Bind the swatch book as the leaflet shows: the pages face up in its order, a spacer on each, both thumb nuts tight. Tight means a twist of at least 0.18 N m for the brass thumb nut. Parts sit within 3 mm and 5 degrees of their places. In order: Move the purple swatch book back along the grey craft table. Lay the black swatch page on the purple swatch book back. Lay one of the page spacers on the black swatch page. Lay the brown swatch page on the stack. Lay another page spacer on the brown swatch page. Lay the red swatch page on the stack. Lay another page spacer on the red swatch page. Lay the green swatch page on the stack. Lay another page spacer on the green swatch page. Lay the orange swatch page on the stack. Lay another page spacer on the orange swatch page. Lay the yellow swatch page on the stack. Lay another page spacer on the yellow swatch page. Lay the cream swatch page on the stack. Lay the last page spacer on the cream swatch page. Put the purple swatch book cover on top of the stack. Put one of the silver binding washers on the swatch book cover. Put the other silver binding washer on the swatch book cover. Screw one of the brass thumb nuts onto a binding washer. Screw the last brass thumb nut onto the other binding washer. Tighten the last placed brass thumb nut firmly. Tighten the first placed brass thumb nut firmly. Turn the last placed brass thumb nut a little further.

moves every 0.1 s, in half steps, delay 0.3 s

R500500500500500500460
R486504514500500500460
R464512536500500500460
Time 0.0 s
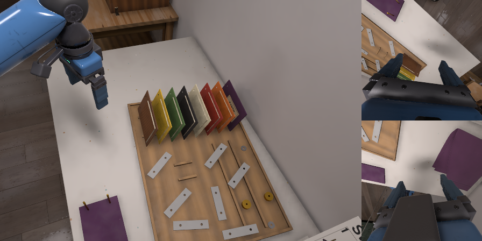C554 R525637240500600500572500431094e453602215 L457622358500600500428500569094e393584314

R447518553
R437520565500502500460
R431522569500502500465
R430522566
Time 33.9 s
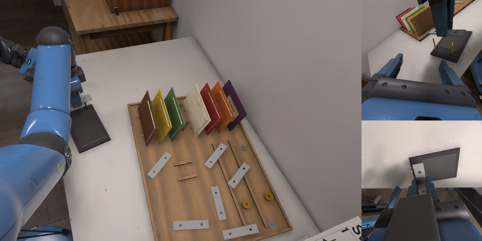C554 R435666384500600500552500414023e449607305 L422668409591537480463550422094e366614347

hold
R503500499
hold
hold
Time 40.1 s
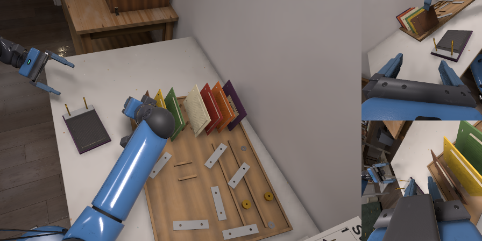C554 R484655374466560572586551499032e465626262 L422668409591537480463550422094e366614347

R573490462531488483500
R564500474527490484500
R531518492517494489500
R498532506
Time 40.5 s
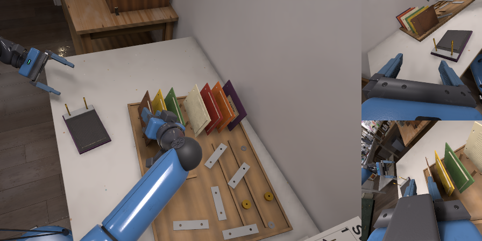C554 R496650365464546581589542516032e465626257 L422667409591537480463550422094e366614347

R489524507
hold
R498500499
hold
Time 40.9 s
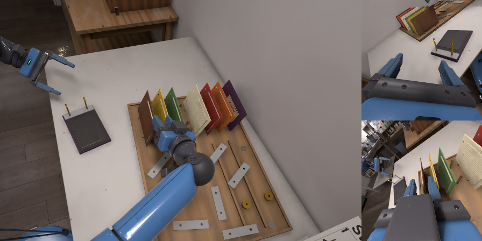C554 R502655364463539584591534524032e467626258 L422668409591537480463550422094e366614347

R500500500
hold
hold
hold
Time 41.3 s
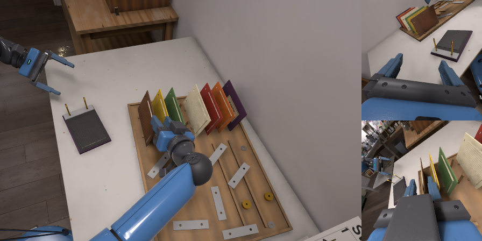C554 R501655364463539584591534524032e467626258 L422668409591537480463550422094e366614347

R491518507500500500492
R482536515
R476544519
R476546519
R481542517
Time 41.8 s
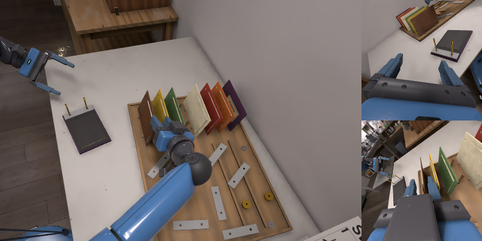C554 R500658365463539584591534524032e467626258 L422668409591537480463550422094e366614347

R485532514
R491516507
hold
hold
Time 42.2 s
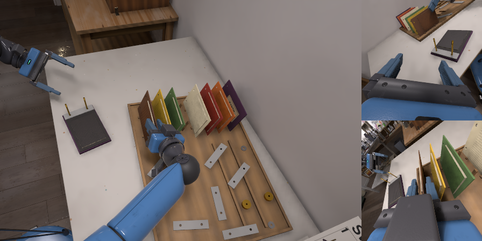C554 R495668369463539584591535524024e468626260 L422668409591537480463550422094e366614347

R501500498500500500476
hold
hold
R500498500
hold
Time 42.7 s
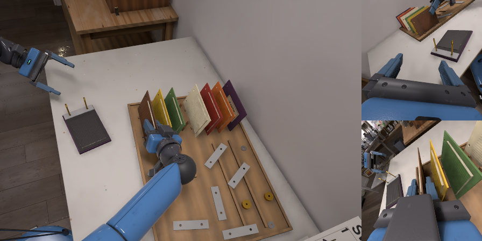C554 R495669370463539584591534524023e468626260 L422668409591537480463550422094e366614347

hold
R502494501
R512468502
R521438505
R529420508
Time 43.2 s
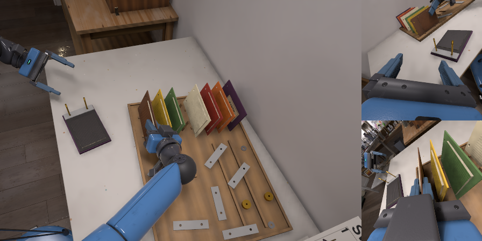C554 R494669370463539584591535524011e468626260 L422668409591537480463550422094e366614347

R529418508
R515440505497498508500
R496470501493496519500
R475498500491494526500
